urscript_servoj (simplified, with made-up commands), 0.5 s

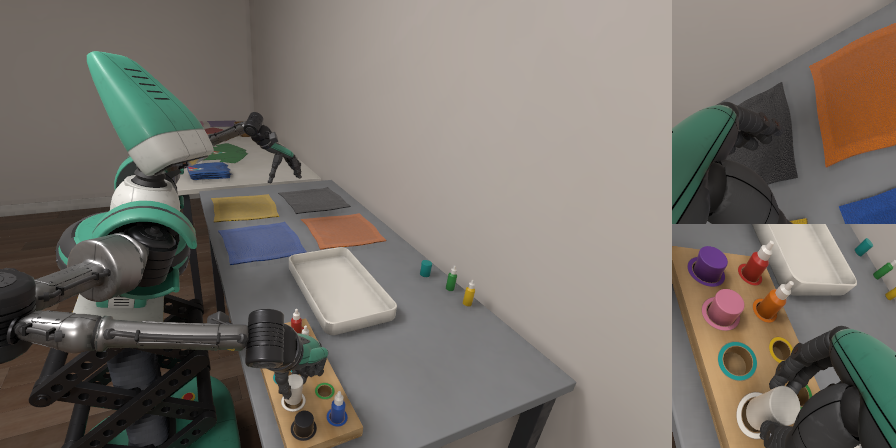R joints 79 130 -74 119 136 -61 -65, 308 -462 891, -1 0 -100, 72 69 -1, 25, tips 15 26 124, 23 65 125, 7 66 126, -10 43 56, -22 42 51. L joints 97 79 -57 121 72 -92 52, 498 325 1013, 1 -1 -100, -97 -26 0, 96, tips 15 12 123, 21 -106 124, 4 -106 125, -13 -107 122, -28 -104 102. Torso joints 156. Base. Camera 173 -937 1446, 35 83 -43, 93 -37 5
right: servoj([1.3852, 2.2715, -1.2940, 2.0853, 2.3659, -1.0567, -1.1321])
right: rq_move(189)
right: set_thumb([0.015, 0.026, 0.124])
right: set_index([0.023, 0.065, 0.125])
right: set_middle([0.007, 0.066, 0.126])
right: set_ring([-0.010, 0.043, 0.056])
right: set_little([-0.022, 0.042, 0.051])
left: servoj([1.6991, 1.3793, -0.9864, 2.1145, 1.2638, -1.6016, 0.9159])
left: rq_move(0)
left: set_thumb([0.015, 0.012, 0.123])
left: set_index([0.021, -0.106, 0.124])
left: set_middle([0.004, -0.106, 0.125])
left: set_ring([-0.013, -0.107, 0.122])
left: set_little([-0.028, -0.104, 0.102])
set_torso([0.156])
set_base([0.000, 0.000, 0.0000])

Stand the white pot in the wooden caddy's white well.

right: servoj([1.3959, 2.2833, -1.3161, 2.1013, 2.3583, -1.0276, -1.1514])
right: rq_move(228)
right: set_thumb([0.016, 0.040, 0.121])
right: set_index([0.022, 0.058, 0.123])
right: set_middle([0.006, 0.057, 0.123])
right: set_ring([-0.011, 0.042, 0.056])
right: set_little([-0.021, 0.041, 0.052])
set_base([0.000, 0.000, 0.0004])
